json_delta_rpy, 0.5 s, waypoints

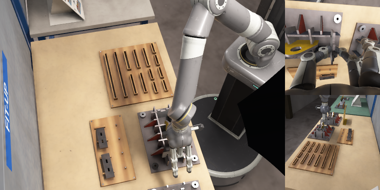R 571 -11 94, 7 9 -99, 60 79 11, 0, tips 0 -13 175, 30 95 176, 0 9 177, -30 107 171. Base. Camera 1134 242 1477, -41 -33 -85, -66 75 3

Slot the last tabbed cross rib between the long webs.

{"arm": {"position": {"x": -0.4, "y": -0.3, "z": -12.0}, "thumb": {"thumb_x": 0.0, "thumb_y": 23.3, "thumb_z": -11.8}, "index": {"index_x": 0.0, "index_y": -0.4, "index_z": 0.2}, "middle": {"middle_x": 0.0, "middle_y": -34.2, "middle_z": -20.0}, "ring": {"ring_x": 0.0, "ring_y": 1.4, "ring_z": -0.7}}, "base": {"forward": 0.0, "left": -0.1, "turn_left": 0.0}}
